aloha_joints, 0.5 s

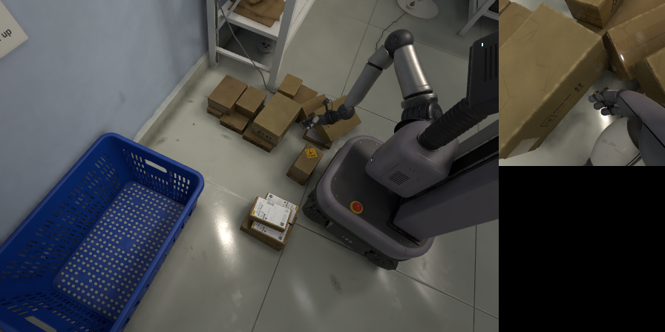R joints 119 40 10 132 -11 39 66, 415 -115 145, 43 79 -45, 39 -61 -69, 81, tips 13 -23 96, 18 103 96, 3 103 98, -11 103 94. Torso joints 86. Base. Camera 287 652 1104, 19 -41 -89, -81 -58 10
[2.080, 0.691, 0.166, 2.305, -0.192, 0.672, 1.144, 1.00, 0.013, -0.023, 0.096, 0.018, 0.103, 0.096, 0.003, 0.103, 0.098, -0.011, 0.103, 0.094, 0.086, 0.000, 0.000, 0.000]

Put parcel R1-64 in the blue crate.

[1.860, 0.771, 0.376, 2.243, -0.077, 0.792, 1.365, 1.00, 0.013, -0.024, 0.095, 0.018, 0.102, 0.096, 0.003, 0.103, 0.098, -0.011, 0.104, 0.094, 0.086, 0.000, 0.000, 0.000]
